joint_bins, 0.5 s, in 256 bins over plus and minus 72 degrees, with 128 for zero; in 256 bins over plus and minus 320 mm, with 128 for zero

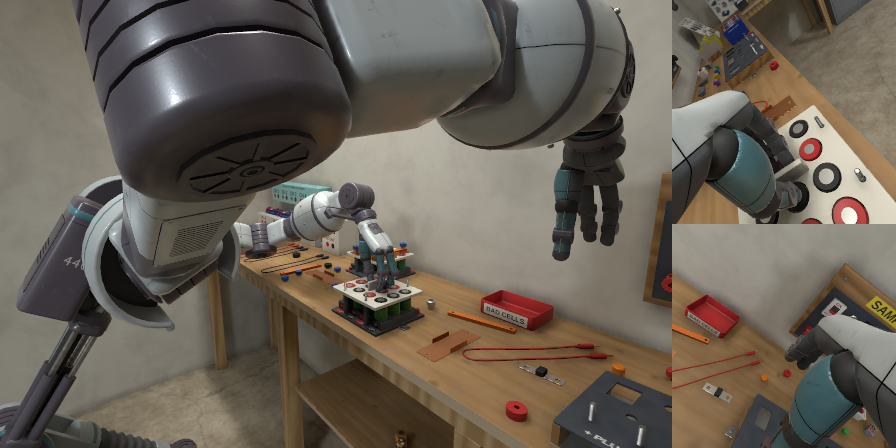R joints 59 119 -21 103 115 -55 2, 583 -636 312, 0 0 -100, 100 0 0, 119, tips 21 -14 152, 30 130 154, 6 130 155. L joints 101 21 -60 105 87 -80 -20, 621 -147 99, 0 -1 -100, 12 99 -1, 24, tips 21 -36 154, 30 -80 155, 6 -80 155. Torso joints 341. Base. Camera -54 -834 464, 60 77 -20, 78 -62 -3

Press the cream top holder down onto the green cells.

128 128 128 128 128 128 128 255 128 128 128 128 128 128 128 128 128 129 128 128 128 129 127 128 57 128 128 128 128 128 128 128 128 128 128 128 128 128
